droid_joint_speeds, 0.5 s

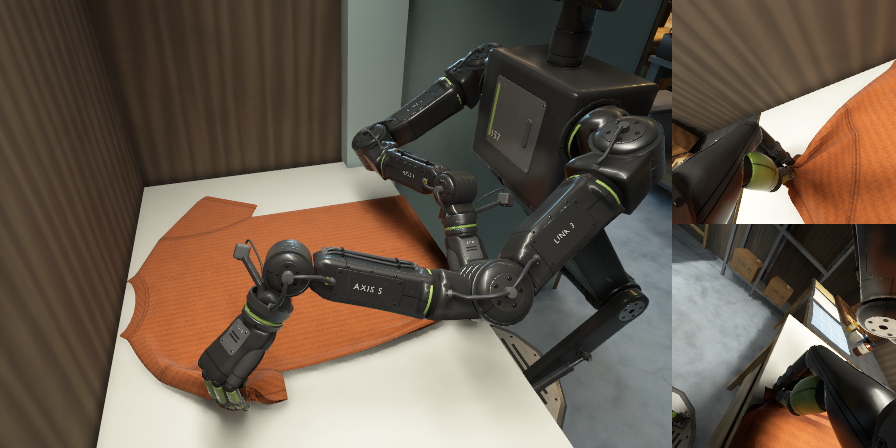R joints 61 0 -89 110 49 -62 20, 243 199 164, 1 5 -100, 3 100 5, 0, tips 12 40 124, 22 49 125, 2 50 127, -13 47 122, -28 49 109. L joints 62 23 -37 56 20 -75 40, 696 306 202, 1 0 -100, -90 -43 -1, 0, tips 16 -37 125, 22 -51 126, 3 -47 125, -12 -47 122, -27 -49 110. Torso joints 402. Base. Camera 633 731 800, -18 -79 -59, -97 23 -1

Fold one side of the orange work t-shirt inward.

[0.01, 0.14, 0.07, 0.18, 0.00, 0.02, 0.02, 1.00, 0.000, 0.000, 0.000, 0.000, 0.000, 0.000, 0.000, 0.000, 0.000, 0.000, 0.000, 0.000, 0.000, 0.000, 0.000, 0.10, -0.04, 0.00, 0.17, 0.10, -0.15, -0.18, 1.00, 0.000, 0.000, 0.000, 0.000, 0.000, 0.000, 0.000, 0.000, 0.000, 0.000, 0.000, 0.000, 0.000, 0.000, 0.000, 0.000, 0.000, 0.000, 0.000]
